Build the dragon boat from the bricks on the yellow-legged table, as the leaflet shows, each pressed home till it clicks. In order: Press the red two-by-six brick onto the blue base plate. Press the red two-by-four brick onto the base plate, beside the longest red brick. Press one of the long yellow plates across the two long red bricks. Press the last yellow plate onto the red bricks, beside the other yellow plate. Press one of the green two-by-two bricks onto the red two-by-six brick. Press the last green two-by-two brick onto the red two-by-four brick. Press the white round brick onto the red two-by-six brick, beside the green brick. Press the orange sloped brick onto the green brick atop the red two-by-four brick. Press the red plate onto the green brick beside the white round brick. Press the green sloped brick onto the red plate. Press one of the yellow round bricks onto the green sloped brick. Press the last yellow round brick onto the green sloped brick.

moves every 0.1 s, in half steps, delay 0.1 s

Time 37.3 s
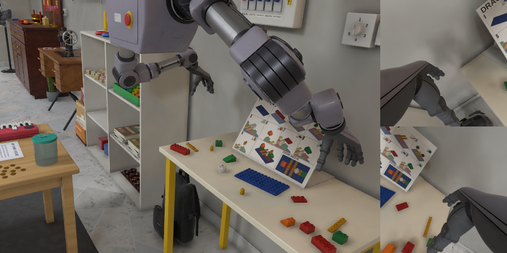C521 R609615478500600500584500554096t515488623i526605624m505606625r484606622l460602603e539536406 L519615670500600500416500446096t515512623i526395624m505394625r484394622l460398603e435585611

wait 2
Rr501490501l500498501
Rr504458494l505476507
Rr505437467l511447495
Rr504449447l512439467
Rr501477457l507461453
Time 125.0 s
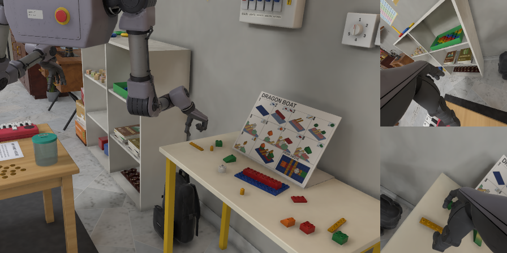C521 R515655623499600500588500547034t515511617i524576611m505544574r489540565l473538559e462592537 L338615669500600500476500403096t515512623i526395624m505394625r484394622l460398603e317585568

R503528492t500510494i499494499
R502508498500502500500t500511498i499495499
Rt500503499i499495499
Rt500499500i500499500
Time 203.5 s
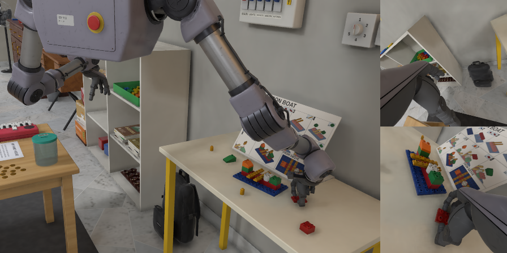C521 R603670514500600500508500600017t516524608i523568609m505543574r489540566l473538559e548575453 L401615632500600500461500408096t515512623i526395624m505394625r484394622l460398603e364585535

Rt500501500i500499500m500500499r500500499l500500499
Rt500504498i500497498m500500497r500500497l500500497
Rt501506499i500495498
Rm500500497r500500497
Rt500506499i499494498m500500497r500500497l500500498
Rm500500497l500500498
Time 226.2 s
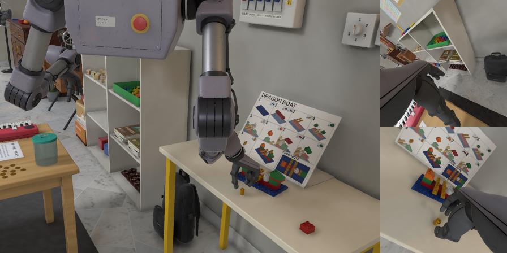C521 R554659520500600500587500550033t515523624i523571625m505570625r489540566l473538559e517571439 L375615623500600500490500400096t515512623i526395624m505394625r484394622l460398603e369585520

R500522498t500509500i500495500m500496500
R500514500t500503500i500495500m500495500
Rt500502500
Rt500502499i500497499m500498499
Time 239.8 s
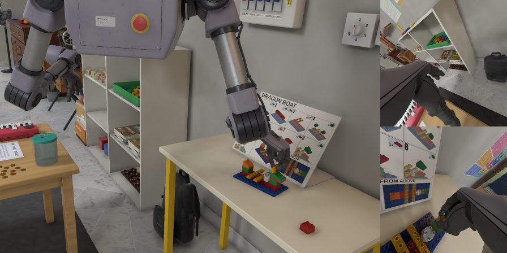C521 R585645534504600499591496459009t515535624i522560625m505558625r488543557l472540551e542583466 L375615623500600500490500400096t515512623i526395624m505394625r484394622l460398603e369585520

Rt500502500r500499503
Rt500504499i500497499r500499503l500499502
Rt501507498i500496499m500497499r500500501
Rm500498499r500500498l500500499
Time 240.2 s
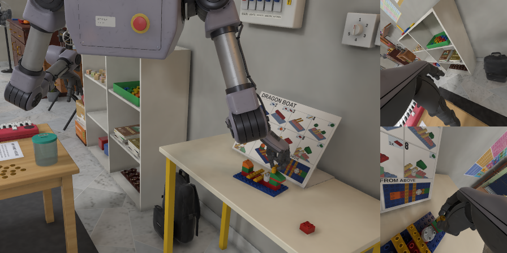C521 R586646534504600499591496459009t515534625i522560625m505558625r488541561l473539555e542583466 L375615623500600500490500400096t515512623i526395624m505394625r484394622l460398603e369585520

R500502498t501506498i500497499
R500506498
R500510496r500501499l500501499
R498512496t501508498i500495499m500497500l500501499
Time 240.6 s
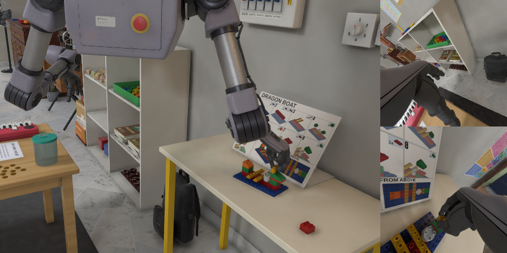C521 R586646534504600499591496459009t515535624i522560625m505558625r488541558l473539553e542583466 L375615623500600500490500400096t515512623i526395624m505394625r484394622l460398603e369585520

R498510496t501511497i500494498m500496499r500501499l500501498
Rr500501498
hold
R500504498t500509498i500495499m500498499
R500502498t500508498i500496499
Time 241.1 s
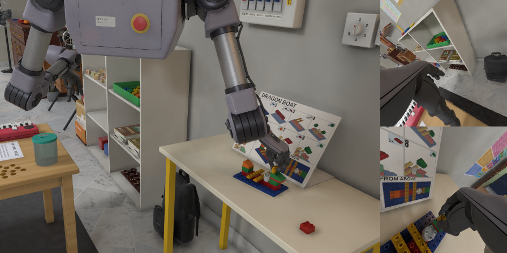C521 R585647534504600499591496459008t515536624i522560625m505557625r488543556l472540551e541583466 L375615623500600500490500400096t515512623i526395624m505394625r484394622l460398603e369585520

R500500498t500507498
Rt500506498i500497499m500499499
Rt500504499m500499500r500499501l500500501
Rt500503499i500498499r500499502l500499502
Rt500502500m500499500l500499501
Rt500501500i500499500r500501500
R500500500t500501500i500500501m500500499r500501498l500501499
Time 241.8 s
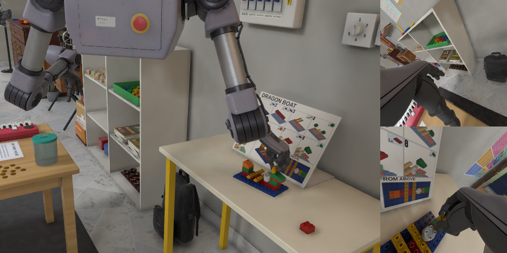C521 R586647534504600499591496459009t515535624i522560625m505558625r488542558l473539553e542583466 L375615623500600500490500400096t515512623i526395624m505394625r484394622l460398603e369585520

Rt500500499i500501500m500501499l500501499
R500498500t500499500m500502500r500500499
Ri500501499m500502500
R500492500t500497500i500503500m500504500
R500464500t500493500i501507500m500507500r500499503l500499502
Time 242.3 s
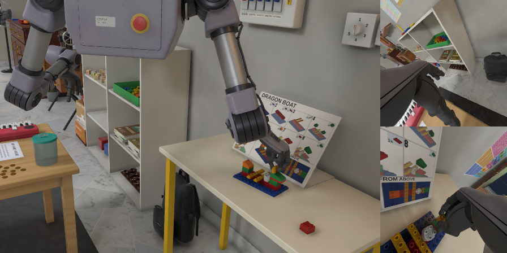C521 R586647534504600499591496459012t515533625i522562625m505560625r488543556l472540552e542583466 L375615623500600500490500400096t515512623i526395624m505394625r484394622l460398603e369585520

R500432500500498500500t500490499i501510500m500510500r500498506l500499504
R502404500500482502500t500489500i501511500m500511500r500497507l500499505
R502390500500462504500t500492500i501507500m500508500r500498506l500499504
R504412498500444504500i500502500r500499504l500499504
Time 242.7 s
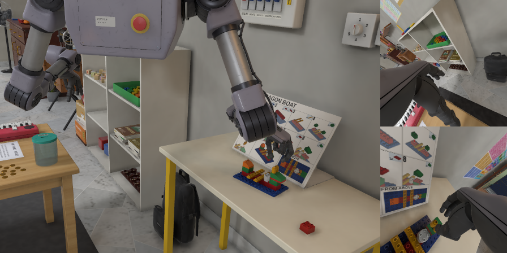C521 R585634534504600500593497464032t515524624i523572625m505570625r489541561l473539555e549579462 L375614623500600500490500400096t515512623i526395624m505394625r484394622l460398603e369585520

R502444500498436504500r500500503
R498480500498446504500
R498500502500460504500
R498506500500478502500
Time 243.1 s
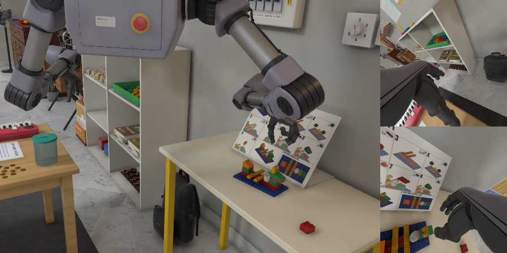C521 R586620534501600500600499504039t515520624i523574625m505574625r489540566l473538559e570557452 L375615623500600500490500400096t515512623i526395624m505394625r484394622l460398603e369585520

hold
hold
hold
hold
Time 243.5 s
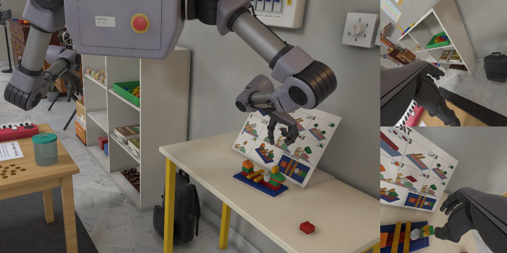C521 R585621534500600500599500514039t515520624i523574625m505574625r489540566l473538559e574551452 L375614623500600500490500400096t515512623i526395624m505394625r484394622l460398603e369585520

hold
hold
hold
hold
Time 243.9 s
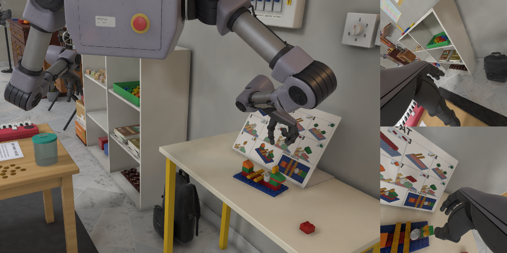C521 R585621534500600500599500514039t515520624i523574625m505574625r489540566l473538559e574551452 L375615623500600500490500400096t515512623i526395624m505394625r484394622l460398603e369585520

hold
hold
hold
hold
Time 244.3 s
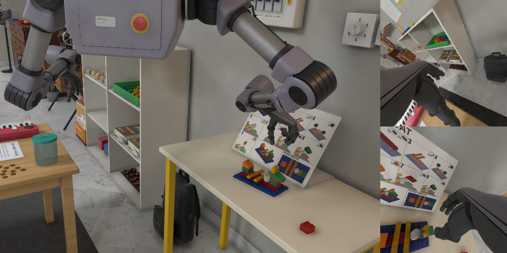C521 R585621534500600500599500514039t515520624i523574625m505574625r489540566l473538559e574551452 L375615623500600500490500400096t515512623i526395624m505394625r484394622l460398603e369585520

done
